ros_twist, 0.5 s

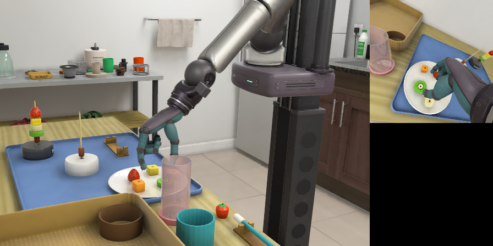R 558 411 60, 3 22 -97, 100 -5 2, 34, tips 15 13 125, 15 80 126, 7 44 74, -10 40 66, -21 39 60. Camera 818 1317 420, -33 -91 -27, -94 33 3

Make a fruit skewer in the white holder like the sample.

twist: {linear: {x: -0.017, y: 0.013, z: -0.004}, angular: {x: 0.11, y: 0.01, z: -0.03}}
gripper: {position: 0.034}
thumb: {thumb_x: 0.000, thumb_y: 0.000, thumb_z: 0.000}
index: {index_x: 0.000, index_y: 0.000, index_z: 0.000}
middle: {middle_x: 0.000, middle_y: 0.000, middle_z: 0.000}
ring: {ring_x: 0.000, ring_y: 0.000, ring_z: 0.000}
little: {little_x: 0.000, little_y: 0.000, little_z: 0.000}
